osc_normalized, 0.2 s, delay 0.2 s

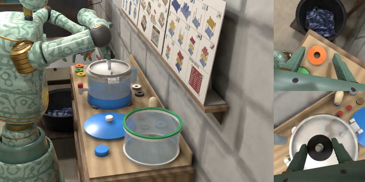R 468 -19 252, 46 -17 -87, -34 -94 0, 56. L 350 448 60, -14 40 -91, 94 33 0, 64. Base. Camera 222 -1633 848, 21 87 -44, 97 -23 2

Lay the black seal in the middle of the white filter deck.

[0.002, -0.001, -0.122, 0.000, 0.000, 0.000, 0.08, 0.000, 0.000, 0.000, 0.000, 0.000, 0.000, -0.17, 0.000, 0.000, 0.000]
